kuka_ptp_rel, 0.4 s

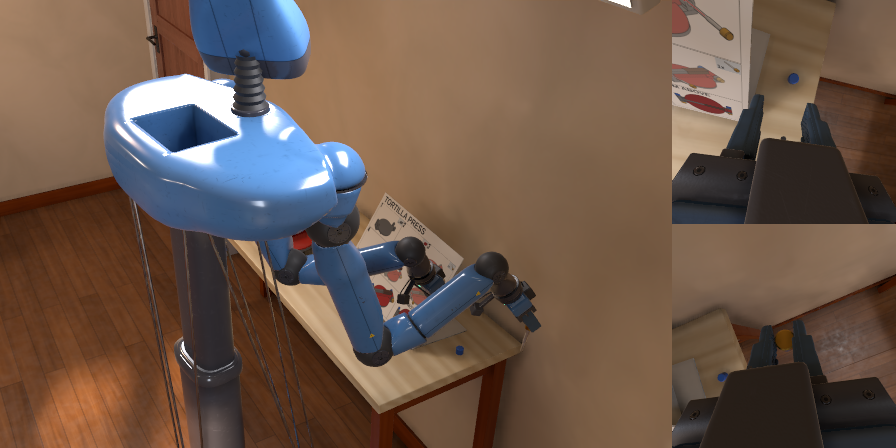R joints 19 11 116 0 -91 0, 560 -384 246, 54 -19 -82, -33 -94 0, 21. L joints -47 19 94 -18 -90 41, 498 -136 181, 48 -6 -87, -6 -100 4, 42. Torso joints 816. Base. Camera -676 -1255 1375, 51 69 -51, 81 -59 1

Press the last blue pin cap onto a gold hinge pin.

R: GRIP(0.0)
L: PTP_REL {A1 -1.67, A2 3.55, A3 -21.87, A4 -5.62, A5 18.88, A6 6.91}
